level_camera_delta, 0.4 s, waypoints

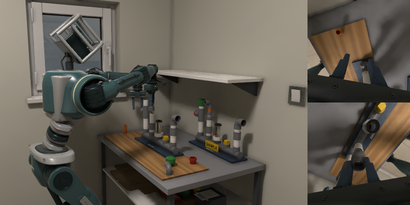R -11 301 1762, -1 100 0, -29 0 -96, 27. L -109 367 1954, 0 100 0, 100 0 -1, 43. Base. Camera 568, 0 17 99, 100 -1 0

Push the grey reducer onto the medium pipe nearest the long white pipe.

R506515499500500500473 L500500500
